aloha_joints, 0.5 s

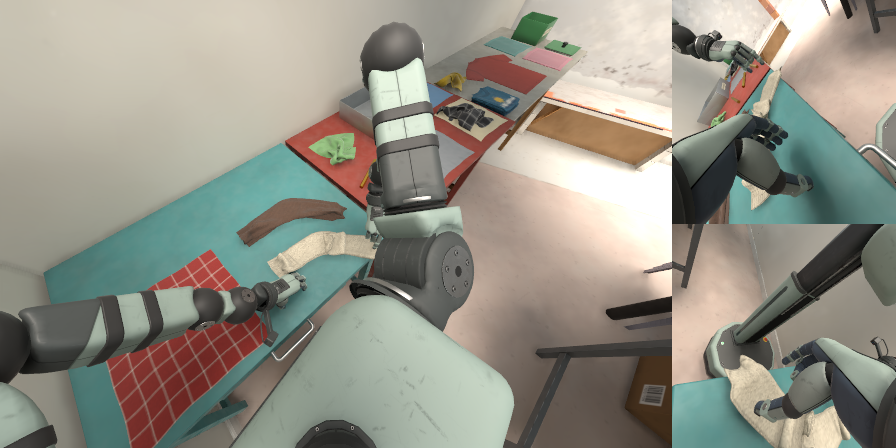R joints 130 35 -43 117 -22 -42 -167, 207 -397 878, 1 0 -100, -51 86 -1, 41, tips 12 3 104, 12 76 106, 5 37 62, -8 34 56. L joints 108 -9 40 114 0 12 -77, 287 -108 852, 1 1 -100, 10 99 1, 59, tips 13 -4 104, 17 -75 105, 3 -75 105, -10 -75 102. Torso joints 772. Base. Head -52 58. Camera 96 -56 1491, 32 -42 -85, -79 -62 0
[1.879, -0.148, 0.695, 1.985, 0.000, 0.211, -1.352, 0.73, 0.013, -0.004, 0.104, 0.017, -0.075, 0.105, 0.003, -0.075, 0.105, -0.010, -0.075, 0.102, 2.275, 0.610, -0.746, 2.040, -0.386, -0.733, -2.919, 0.51, 0.012, 0.003, 0.104, 0.012, 0.076, 0.106, 0.005, 0.037, 0.062, -0.008, 0.034, 0.056, 0.772, 0.000, 0.000, 0.000, -0.907, 1.012]

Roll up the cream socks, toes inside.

[1.880, -0.150, 0.696, 1.986, 0.001, 0.212, -1.351, 0.73, 0.013, -0.004, 0.104, 0.017, -0.075, 0.105, 0.003, -0.075, 0.105, -0.010, -0.075, 0.102, 2.257, 0.538, -0.500, 1.992, -0.368, -0.748, -2.673, 0.50, 0.012, 0.003, 0.104, 0.012, 0.075, 0.106, 0.005, 0.036, 0.063, -0.008, 0.034, 0.056, 0.772, 0.000, 0.000, 0.000, -0.906, 1.012]
